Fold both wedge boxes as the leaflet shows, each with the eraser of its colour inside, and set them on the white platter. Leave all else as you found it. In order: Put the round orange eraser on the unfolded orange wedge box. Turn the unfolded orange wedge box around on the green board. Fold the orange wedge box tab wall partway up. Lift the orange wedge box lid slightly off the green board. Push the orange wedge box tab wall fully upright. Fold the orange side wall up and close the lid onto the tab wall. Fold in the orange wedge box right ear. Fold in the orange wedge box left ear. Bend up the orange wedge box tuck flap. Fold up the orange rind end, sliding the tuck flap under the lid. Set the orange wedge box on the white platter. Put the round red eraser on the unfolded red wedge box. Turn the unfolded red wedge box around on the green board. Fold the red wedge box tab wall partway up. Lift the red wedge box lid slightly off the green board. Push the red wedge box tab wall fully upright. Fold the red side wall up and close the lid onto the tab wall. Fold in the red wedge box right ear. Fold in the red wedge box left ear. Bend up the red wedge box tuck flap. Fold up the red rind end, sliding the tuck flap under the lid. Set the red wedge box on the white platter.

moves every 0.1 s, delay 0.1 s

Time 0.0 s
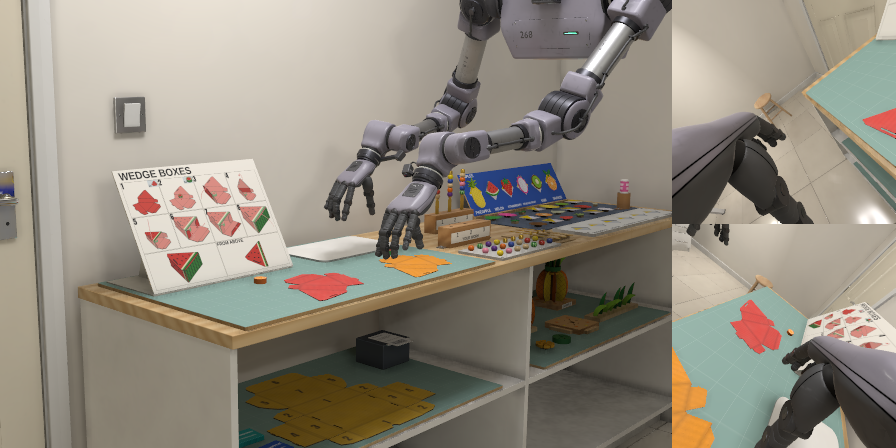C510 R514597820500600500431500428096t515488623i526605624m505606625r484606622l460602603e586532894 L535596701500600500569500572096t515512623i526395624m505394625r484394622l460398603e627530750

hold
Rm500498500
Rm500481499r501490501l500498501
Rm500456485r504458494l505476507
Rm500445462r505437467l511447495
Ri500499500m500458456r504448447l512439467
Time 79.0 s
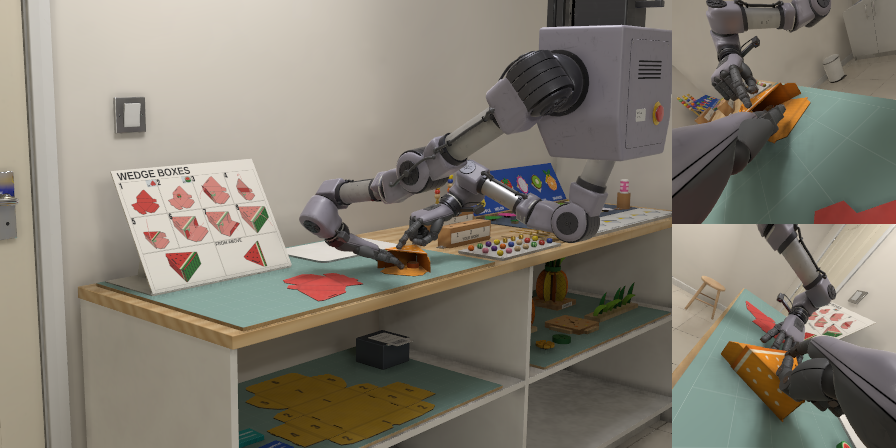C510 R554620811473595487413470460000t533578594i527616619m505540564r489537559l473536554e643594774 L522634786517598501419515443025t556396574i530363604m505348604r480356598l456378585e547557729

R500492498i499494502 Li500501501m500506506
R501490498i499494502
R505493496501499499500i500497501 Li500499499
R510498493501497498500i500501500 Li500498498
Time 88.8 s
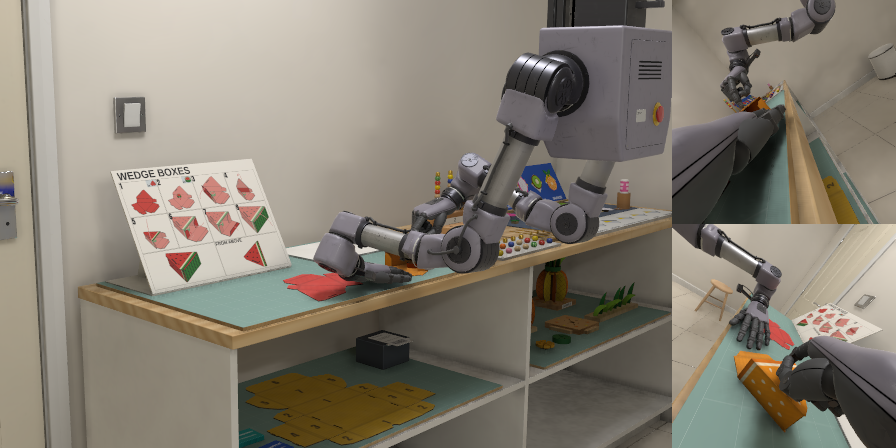C510 R555616809475596487415472456000t533578594i525594626m505540564r489537559l473536554e641594773 L529641757522593528442536427030t556396574i530357597m505346601r480355598l456378585e568593685

R490507509i501510497
R496509503
R500510500 Lm500501501
R500510500 L500500500
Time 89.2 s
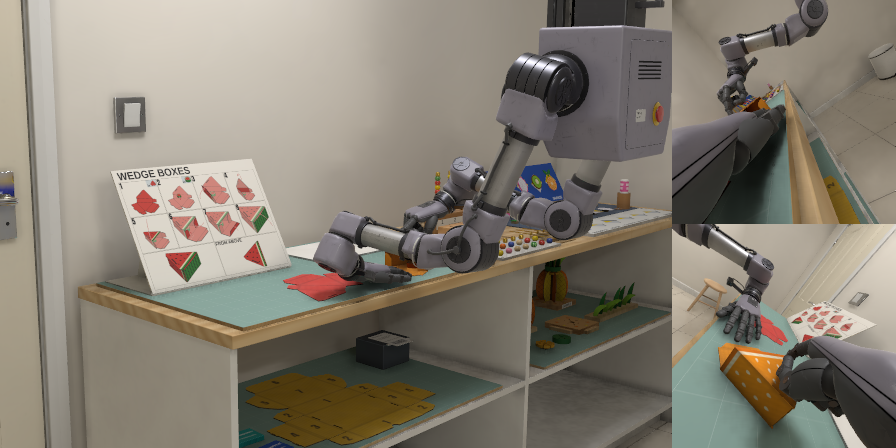C510 R550619813473595486415469458000t533578594i526609622m505540564r489537559l473536554e639593776 L529641757522593528442536427029t556396574i530357597m505346602r480355598l456378585e568593685

R499506502
R498504503
R496504504 Lm500501501
R496504504i500496501
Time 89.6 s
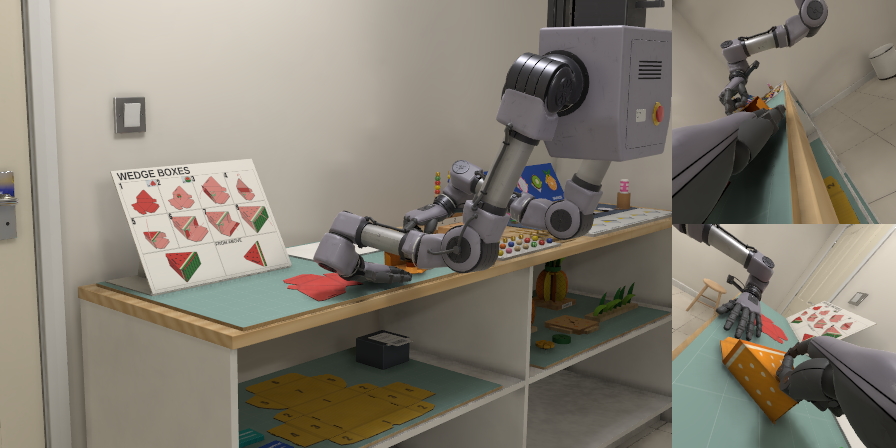C510 R550621813471595486415468458000t533578594i527613620m505540564r489537559l473536554e640593777 L529641757522593528442536427029t556396574i530357597m505347602r480355598l456378585e568593686

R496504504i500496502 L502501504m500501502
R497504504i500495502 L504501509
Rt500499502 L505501512m500501502
Ri499494502 L505501511m500501501
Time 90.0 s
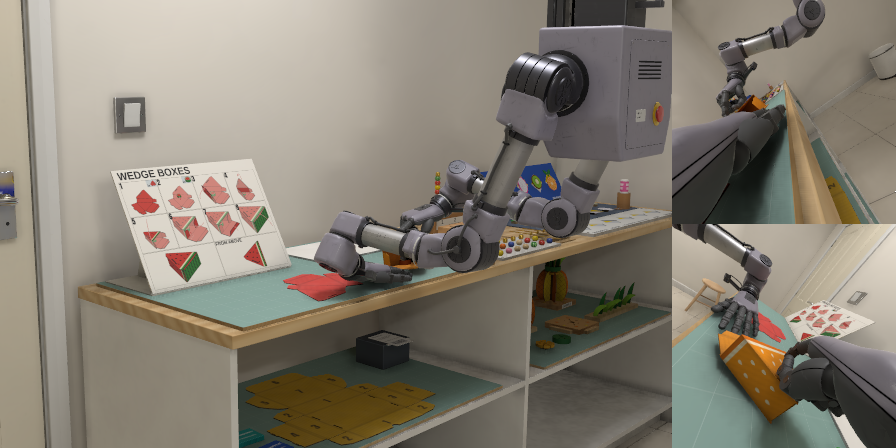C510 R548621815471595486415468458000t533579593i527613620m505540564r489537559l473536554e638592779 L530641759522593528442536427030t556396574i530357597m505346602r480355598l456378585e569593687

R502502498t500498503i499494502 L503501506m500499500
R503499497i499493503
R503494497500500499500t500498502 Lr500504503
R501490496499499500500t500499500 Lm500501501r500500499
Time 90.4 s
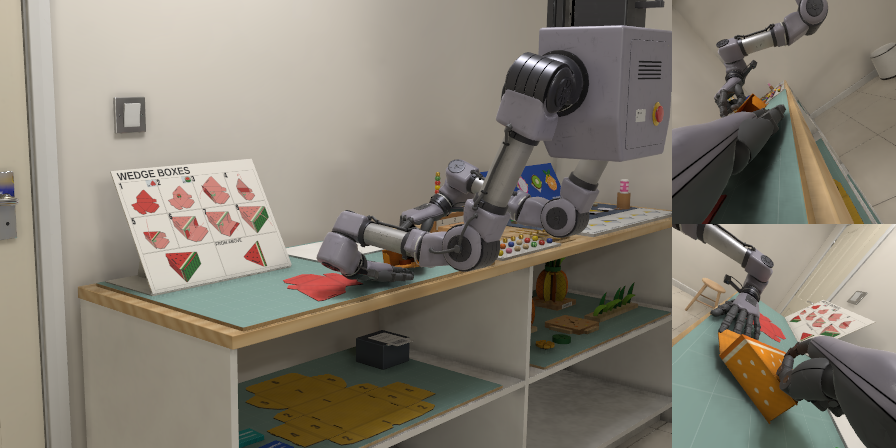C510 R548620815472595486415468458000t533578595i527611621m505540564r489537559l473536554e638592779 L531641762522593528442536427030t556396574i530357597m505345601r480355598l456378585e569593690

R499491491498497503500t500500499i500496501 Lm500501501r500503503
R497496483496495507500i500502499 L500501500499501500500r500498497
R497500475494492510500i500504498 Lm500501500r500498496
R497501472493491512500 L501502499499500500500m500499499r500498495
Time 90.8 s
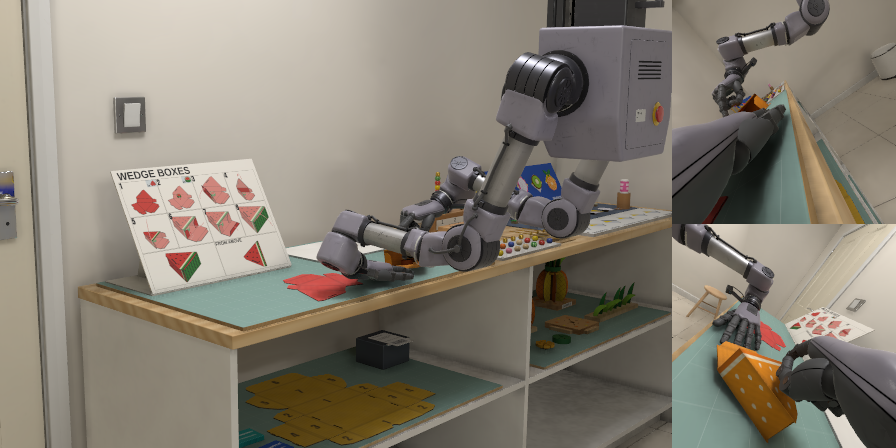C510 R548617811468593482418463456000t533578595i526606623m505540564r489537559l473536554e639592778 L531640762523593529442537427029t556396574i530357597m505347603r480357600l456378585e569592690

R496501472492491512500 L501502499m500499498r500498495
R496501474493491511500i500501500 Lm500499498r500499497
R497504481495493509500 Lm500500499r500499500
R498507488496496506500 Lm500500498r500502503
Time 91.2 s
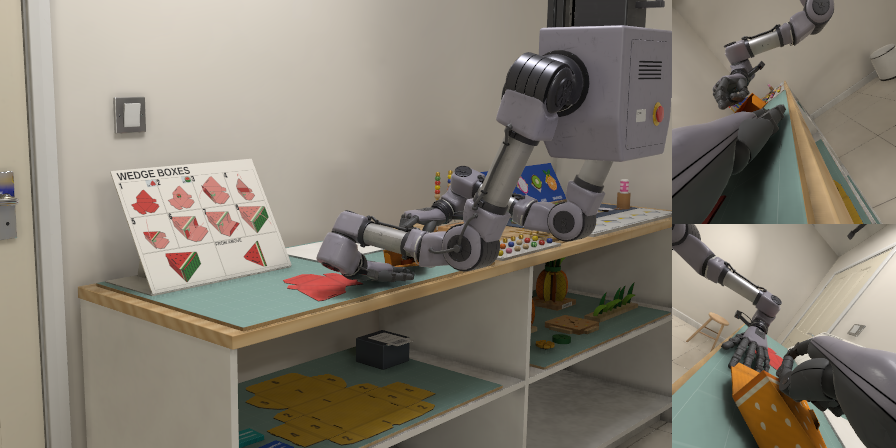C510 R546617799457584468432446451000t533578594i526610621m505540564r489537559l473536554e641594776 L531641762523593528442536427029t556396574i530357597m505347602r480355596l456378585e569592690

R500510495 Lm500500498r500501502
R501511498 Lm500499497
R501511499 Lm500498496
R501510499 Lm500497494
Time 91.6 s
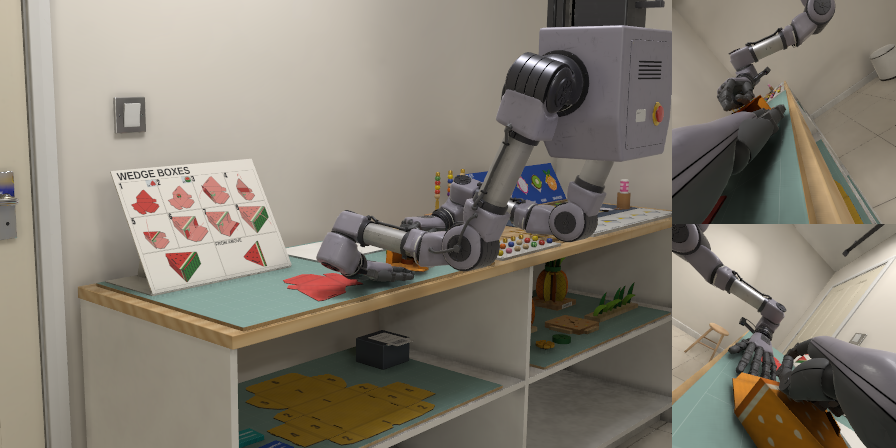C510 R545621795454581463437441450000t533578594i526610621m505540564r489537559l473536554e642594775 L531641762523593528442536427029t556396574i530357597m505347603r480356598l456378585e569592690

R501511498t500499502 Lm500497493
R502512497t500498503 Lm500496493
R503513497t500497504 Lm500495491
Lm500497493
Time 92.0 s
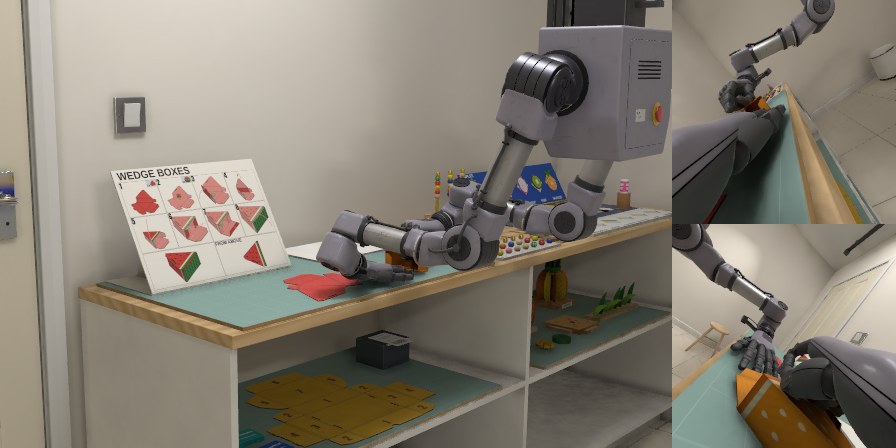C510 R545622796454581464436441450000t532581592i526610621m505541563r489537559l473536554e642594775 L531641762523593528442536427029t556396574i530357597m505347601r480355597l456378585e569592690

Rm500499501 Lm500497494
hold
Rt500495504 Li500501501
Lm500496496
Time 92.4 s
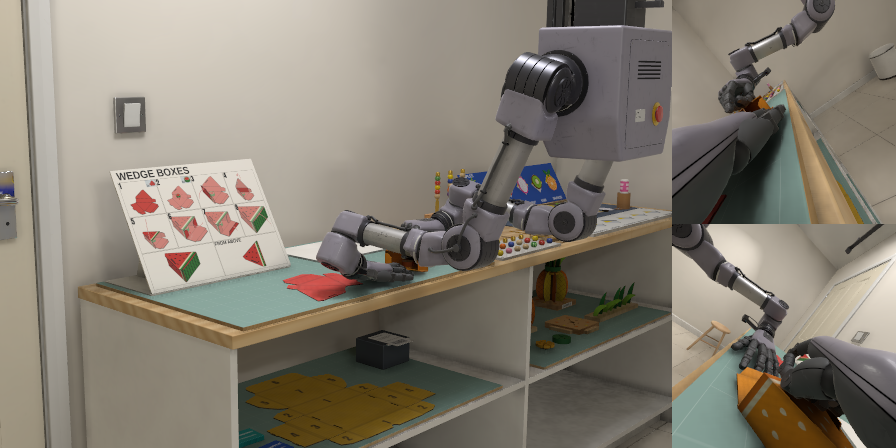C510 R545622796455582464436442449000t532581592i526610621m505541563r489537559l473536554e642594775 L531641762523593528442536427029t556396574i530356596m505348599r480355597l456378585e569592690

Rt501494505m500498502
L501497499i500501502m500496497
Rt501493506 L500494499500499500500
Rt501493506 L501492501i500500501m500496497
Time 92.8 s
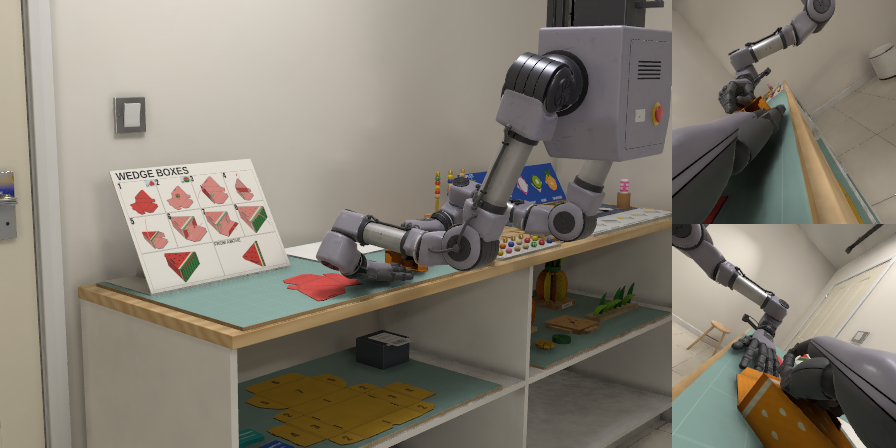C510 R545622796455582464436442449000t533581592i526610621m505540563r489537559l473536554e641594775 L530640762522594527442535427028t556396574i530357598m505348602r480356598l456378585e570593690

Rt501492506 L502492504
Rt501491507 L504494508i500499498m500495495
L505497510i500500499m500495495r500498498
Rt501491508 L506500512i500500499m500495495
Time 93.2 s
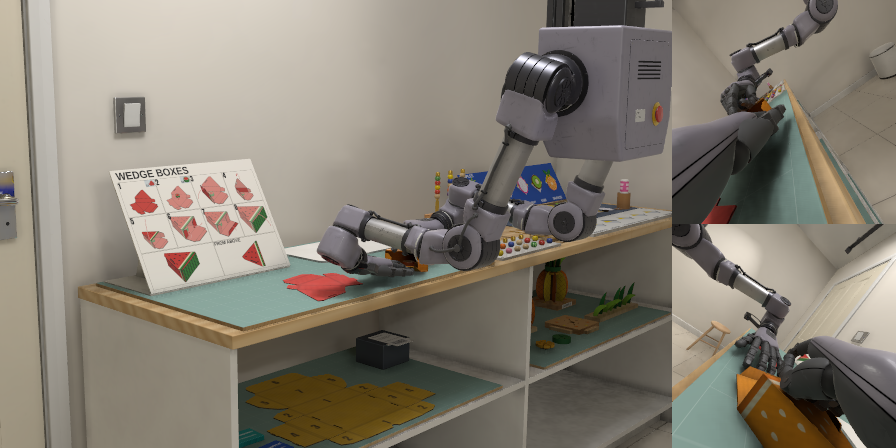C510 R545622796455582464436442450000t533580592i526610621m505539563r489537559l473536554e642594775 L531638764522594527442535427027t556396574i530358599m505351605r480358601l456378585e570592691

R503512496t501491508m500500502 L507501513r500496496
Rt500491508 L506498510i500501500m500492492
Rt500490508 L503492503i500501500m500491491
R503510497t500491508m500501502 L502487500499500500500i500497496m500490489
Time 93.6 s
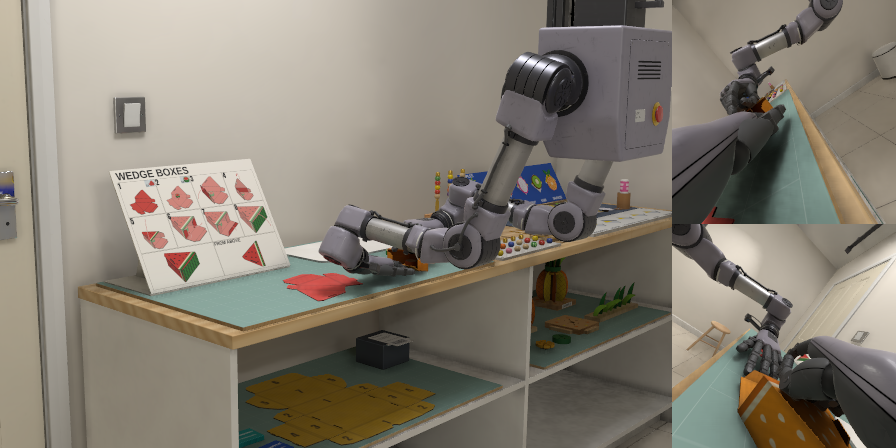C510 R545622796455582464436442450000t533579593i526610621m505539564r489537559l473536554e641594775 L532638767522594527442535426024t556396574i530361602m505352608r480359602l456378585e570592693

R503506499499499501500 L504484500499500501500m500487485
R503502501t500491509 L507482502499500502500m500485481r499495494
R502498502t500491509 L509481504499500502500m500483477r499494493
R502495502 L507486504499501501500m500486481
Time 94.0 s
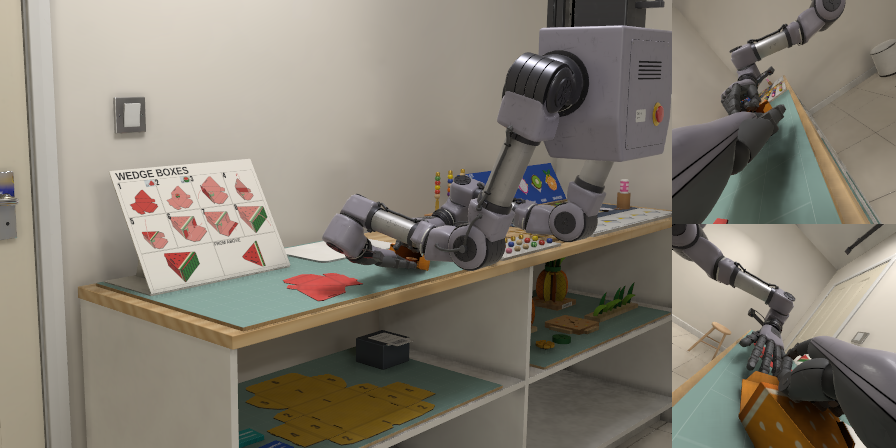C510 R546620796455582464436442449000t533573599i526610621m505541563r489537559l473536554e642594776 L533632766518596523442529424027t556396574i530360601m505349605r480355597l456378585e574593695

R503491502500500500500t500495504 Lm500489484r500499498
R511490506502502497500t500505495m500500499 Lm500503504
R522495511505505493500t500508493 L500500499501500500500m500505507r500501501
R531499515506507491500 L501501500m500505506r500501502
